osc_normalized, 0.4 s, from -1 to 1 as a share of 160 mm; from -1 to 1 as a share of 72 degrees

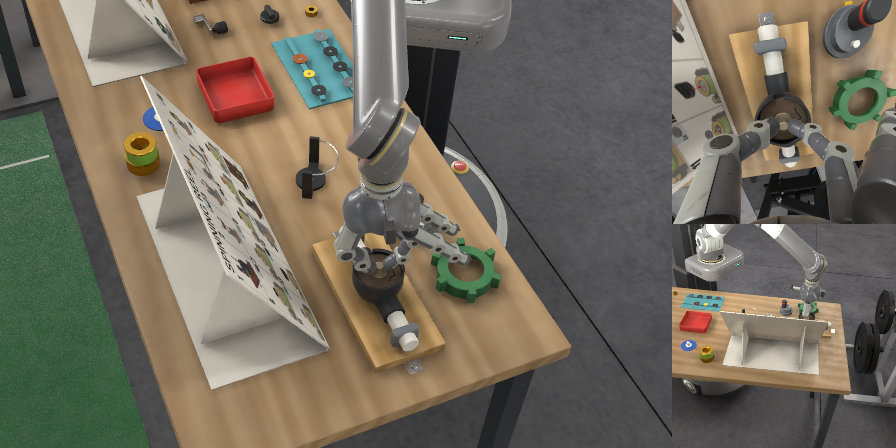R 692 4 96, -2 5 -100, -33 94 5, 10, tips 0 -18 176, 30 124 158, 0 15 178, -30 124 157. Camera 1629 29 1272, -65 -7 -76, -14 99 3

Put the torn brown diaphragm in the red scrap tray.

[-0.017, -0.012, 0.104, 0.000, 0.000, -0.003, 1.00, 0.000, 0.031, -0.009, 0.000, -0.067, 0.047, 0.000, -0.044, -0.019, 0.000, -0.059, 0.046]
